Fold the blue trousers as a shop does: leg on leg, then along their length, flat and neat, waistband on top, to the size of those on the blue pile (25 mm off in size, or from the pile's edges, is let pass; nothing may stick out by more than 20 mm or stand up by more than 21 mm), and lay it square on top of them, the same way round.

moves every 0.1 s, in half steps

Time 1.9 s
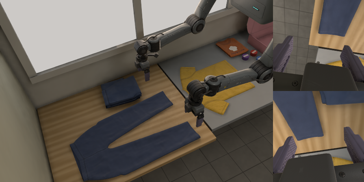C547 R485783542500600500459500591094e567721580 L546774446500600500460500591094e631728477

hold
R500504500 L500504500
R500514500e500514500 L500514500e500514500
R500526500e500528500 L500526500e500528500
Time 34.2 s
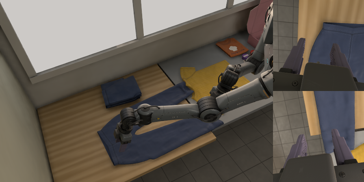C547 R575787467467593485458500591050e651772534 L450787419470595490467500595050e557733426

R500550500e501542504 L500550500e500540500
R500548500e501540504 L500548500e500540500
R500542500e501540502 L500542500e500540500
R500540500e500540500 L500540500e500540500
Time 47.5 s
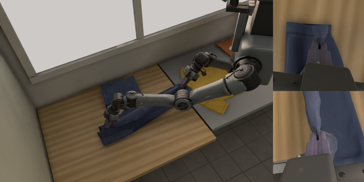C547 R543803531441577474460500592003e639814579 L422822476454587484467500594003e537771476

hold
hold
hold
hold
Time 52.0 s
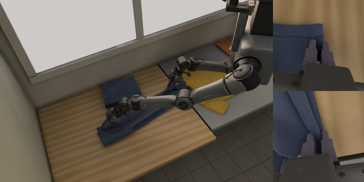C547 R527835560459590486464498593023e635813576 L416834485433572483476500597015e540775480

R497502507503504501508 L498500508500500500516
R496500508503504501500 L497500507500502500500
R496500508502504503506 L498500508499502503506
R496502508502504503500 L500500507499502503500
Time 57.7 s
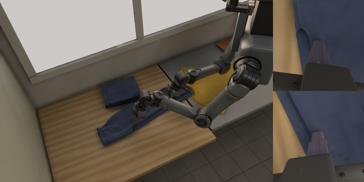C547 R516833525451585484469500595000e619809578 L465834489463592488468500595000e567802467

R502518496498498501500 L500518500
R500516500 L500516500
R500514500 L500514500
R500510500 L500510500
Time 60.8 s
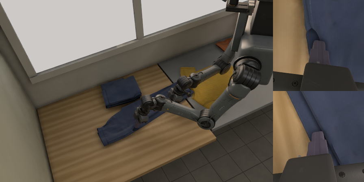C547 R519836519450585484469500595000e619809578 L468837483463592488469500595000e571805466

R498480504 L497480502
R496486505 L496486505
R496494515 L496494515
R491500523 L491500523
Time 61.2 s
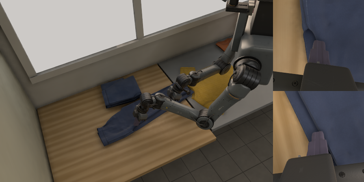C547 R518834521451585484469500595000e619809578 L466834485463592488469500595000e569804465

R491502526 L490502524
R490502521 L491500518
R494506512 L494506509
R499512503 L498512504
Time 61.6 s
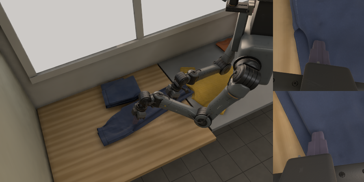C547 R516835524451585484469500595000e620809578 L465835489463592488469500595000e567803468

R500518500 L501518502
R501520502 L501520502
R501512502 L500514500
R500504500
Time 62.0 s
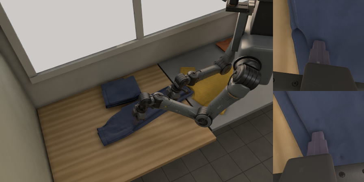C547 R516838525451585484469500595000e621809578 L465838489463592488469500595000e568803469

hold
hold
hold
R500502500 L500502500499498498500
R499504498
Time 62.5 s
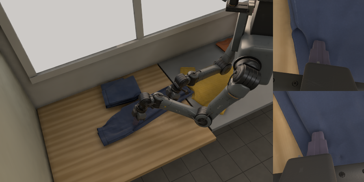C547 R516838525451585484469500595000e621809578 L465839489464592487469501595000e568803469

R500506500501498502500 L500502500
R500508500 L502504499
R500508500500500500500
R500506500
hold
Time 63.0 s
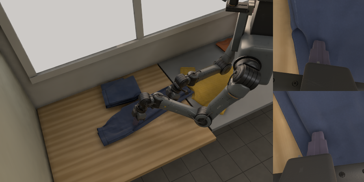C547 R516838525450585484469500595000e621809578 L465839489464592488469500595000e567803469

L503504501
R503506498 L502504499
R504506495 L502504496
R504506492 L504504492
R506506491 L506504491
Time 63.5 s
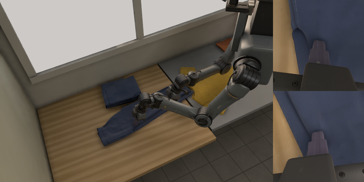C547 R516838524450585484469500595000e620809578 L465839488464592488469500595000e568803468

R508506490 L506506488
R508508490 L506506488
R508508490 L508504490
R509508489 L508504490
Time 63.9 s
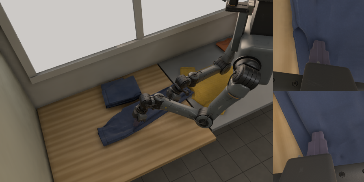C547 R517838522450585484469499595000e620809578 L466839487463592488469500595000e569804468

R508508487 L506506488
R508508487 L506506488
R509508489 L508504490
R509506489 L508506490
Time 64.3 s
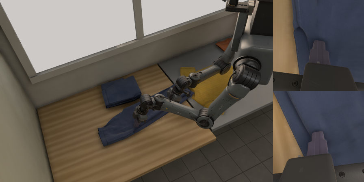C547 R518838520450585484469499595000e620809578 L466839485463592488469500595000e570804467

R508506490 L508506490
R507508493 L506506491
R507508493 L504506492
hold
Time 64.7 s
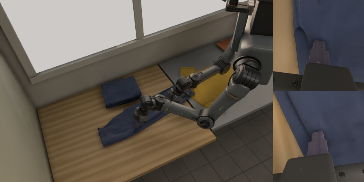C547 R518838519449585484469499595000e620809578 L467839484463592488469500595000e571804466

hold
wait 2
R504500499 L505498497
R504492499 L505490497
R503486498 L503486498
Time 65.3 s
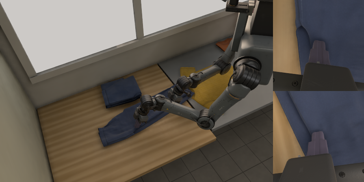C547 R519837519450585484469500595000e619809578 L468838483464592487468501595000e570804465

R499484498 L498482501
R498488501
Re495498511 L500496500
R500500500500500500510 L502500499500500500510
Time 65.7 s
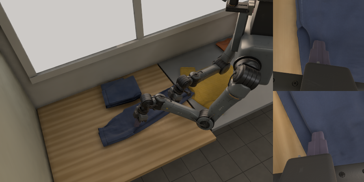C547 R519835519450585484469500595000e618808579 L467835483464592487468501595000e569804465

R500496500497500499508 L500496500498500501508
R501492497496498498500e505502494 L500492500497500499500
R501494497496498498500 L501494497496500498500
Re496500508
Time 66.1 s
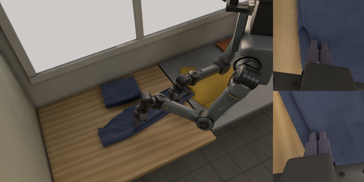C547 R519834518451585481468502595006e619809578 L467834483464592485469503595006e568803463

R500500500500500500514 L500500500500500500514
R499496503497498499500 L501496502497500499500
R502492499493498497500e509502484 L500492500493500497500
R501494497495498496500e501498494 L501494497
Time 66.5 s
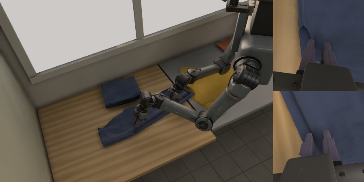C547 R519833518452585479467505594020e619809578 L468833483465592483468506595020e567802462

Re488496508 L499496498
Re484496516
Re484494519
Re481492518
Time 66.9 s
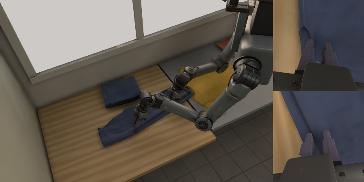C547 R519833519453585478467505594020e616808581 L468833483465592483468506595020e567802461

R501498497497498499512e486494507 L499500498497500499511
R502496499493498497500 L499496498493500497500
R500494500493498497500 L502494499
Re497498495
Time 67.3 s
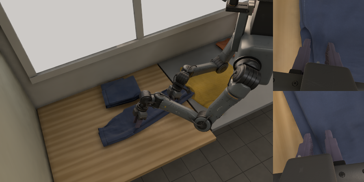C547 R519832518454585475466509593032e615807580 L468832483466592480469509595031e565801460

Re484494509
R498500501499500498510 L499500498499500498511
R500498500495498496500e499498491 L501498497496500498500
R502498496e504500488 L502496496493500497500
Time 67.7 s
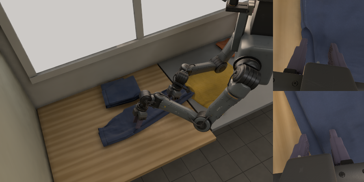C547 R519832518455585473465512593042e613806580 L468832483467592478469511594042e564800459

R502500499497498499500e503500493
L500500500
hold
hold
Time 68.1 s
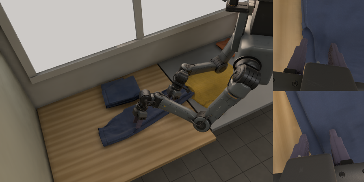C547 R519832518456585472464512593042e614807580 L468832483468592477469513594042e564800459

R498504501 L498504504501502502500
R498506504 L496508508503502501500
R499510506 L497512509
R499512506 L497512509
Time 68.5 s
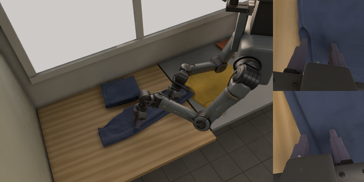C547 R519833519456585472464512593042e614807581 L467834484467592478470511595042e564800460

R498512504 L496514505
R498512501 L498514501
R500512500 L500514500
R500512500 L501512502
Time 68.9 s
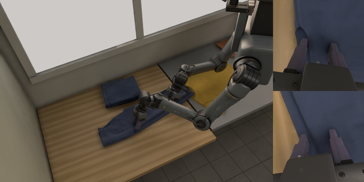C547 R519836519456585472464512593042e614807583 L467837484467592478470511595042e564801462

R500510500 L501510502
R500508500500502500495 L498508501500500500495
R499506503 L498504501
R498504504500500500490 L498502504500500500490
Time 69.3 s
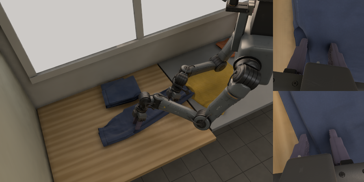C547 R518837520455585472465512593037e614807584 L467838485467592478470511595042e565801462

R499502506 L499504506
R499502506500500500494 L499504506500500500491
R498502504 L498502504
R498502504500500500494 L498502504500500500493
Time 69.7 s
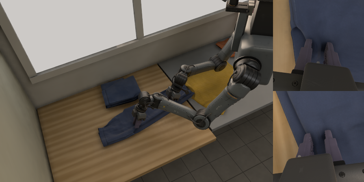C547 R518838521455585472465512593021e614807584 L466838486467592479470511595021e564801463

R497502507 L499502506
R499502506500500500495 L499502506500500500495
R499502506 L499502506
R499502506500500500495 L499502506497500499495
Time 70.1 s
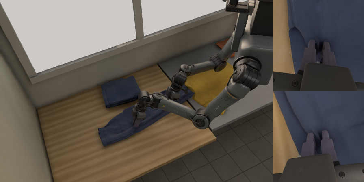C547 R517838522455585472465512593011e614807585 L466838487467592479470511595010e564800464

R499502506 L497502507
R499502506500500500496 L496502505500500500497
R497502507 L499504506
R499504506 L499502506500500500503
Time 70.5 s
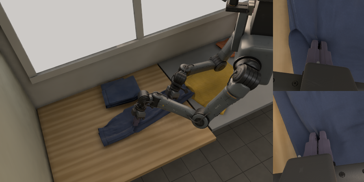C547 R517838523455585472465512593006e614807585 L465838488467592478470512595004e563800465

hold
hold
L501504502502500499495
R499502503
